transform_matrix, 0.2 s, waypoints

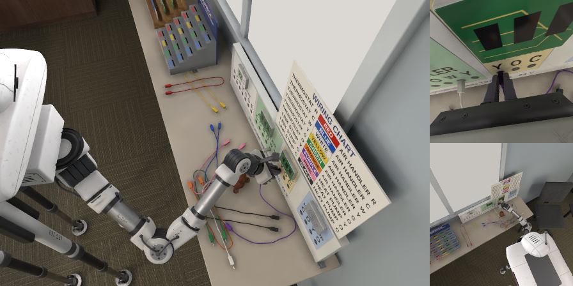R 886 -7 876, 69 14 -71, 19 -98 0, 11. Base. Camera 610 -462 1850, 6 52 -85, 99 -12 0
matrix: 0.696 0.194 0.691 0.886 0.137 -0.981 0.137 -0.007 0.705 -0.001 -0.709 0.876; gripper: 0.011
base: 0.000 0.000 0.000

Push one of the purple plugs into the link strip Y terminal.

matrix: 0.677 0.194 0.710 0.890 0.133 -0.981 0.141 -0.007 0.724 -0.001 -0.690 0.874; gripper: 0.028
